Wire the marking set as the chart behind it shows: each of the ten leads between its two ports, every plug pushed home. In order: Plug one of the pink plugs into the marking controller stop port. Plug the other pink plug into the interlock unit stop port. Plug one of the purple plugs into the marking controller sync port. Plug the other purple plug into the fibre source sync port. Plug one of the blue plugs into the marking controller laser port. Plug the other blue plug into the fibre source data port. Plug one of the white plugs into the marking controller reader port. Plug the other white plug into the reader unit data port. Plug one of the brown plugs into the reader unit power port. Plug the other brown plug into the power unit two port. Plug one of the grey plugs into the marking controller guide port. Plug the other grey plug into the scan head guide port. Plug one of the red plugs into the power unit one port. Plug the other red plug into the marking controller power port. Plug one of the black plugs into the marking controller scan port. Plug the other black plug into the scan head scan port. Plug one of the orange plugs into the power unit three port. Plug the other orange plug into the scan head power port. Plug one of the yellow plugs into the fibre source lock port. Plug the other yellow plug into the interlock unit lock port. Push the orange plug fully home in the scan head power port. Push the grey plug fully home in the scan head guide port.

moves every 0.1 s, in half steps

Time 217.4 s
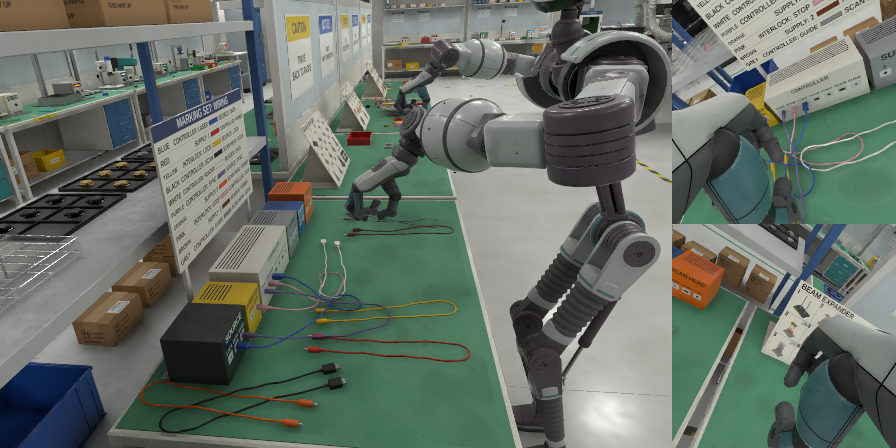C524 R572596708500600500405500531010t524537633i526580635m509554593e705562736 L520623517501600500599499517009t524463633i526420635m509446593e586551418

L459554617502492501500e375524603
L459552617499492502500e383526608
L459552617499492502500e394528613
L462554616500492500500e408536616
L460554615502494501500e420538619
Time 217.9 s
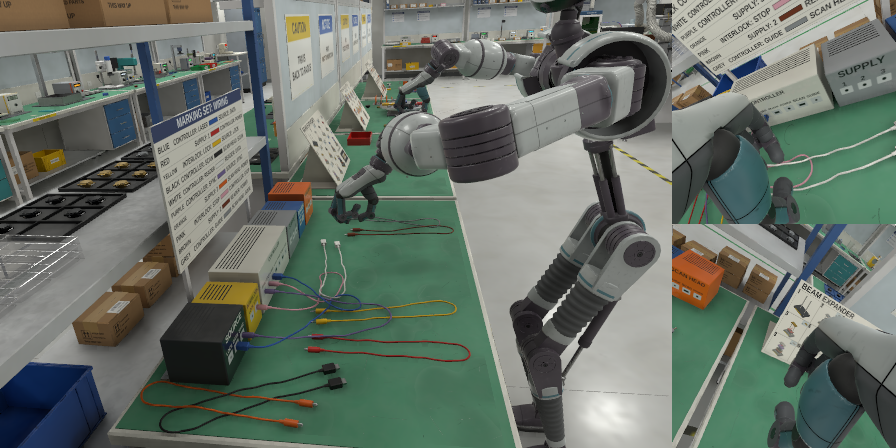C524 R572596708500600500405500531010t524537633i526580635m509554593e705562736 L508639551501600500597499525009t524463633i526420635m509446593e556558447

L460554615501494503500e430540621
L461558614499492502500e438542622
L462558610501492503500e450544620
L469578589502494501500e469552599
L478592560e483556573
